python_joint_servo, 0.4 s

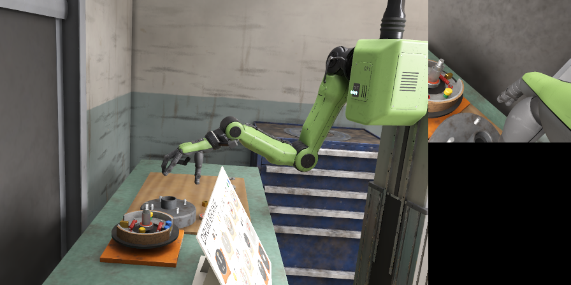R joints 13 6 104 -62 8, 599 -203 983, 30 -2 -95, 95 -11 30, 94, tips 15 -8 124, 24 99 126, 7 102 126, -10 40 66. Torso joints 819. Base. Camera 884 1001 1380, -30 -93 -22, -95 29 6
arm.servo_j([0.222, 0.110, 1.807, -1.083, 0.144])
arm.gripper.move(0.094)
arm.move_thumb(0.015, -0.008, 0.124)
arm.move_index(0.024, 0.099, 0.126)
arm.move_middle(0.007, 0.102, 0.126)
arm.move_ring(-0.010, 0.040, 0.066)
torso.move(0.819)
base.move(0.000, 0.000, 0.000)

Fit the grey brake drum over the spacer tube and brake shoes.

arm.servo_j([0.117, 0.139, 1.769, -0.875, 0.192])
arm.gripper.move(0.096)
arm.move_thumb(0.015, -0.008, 0.125)
arm.move_index(0.024, 0.103, 0.125)
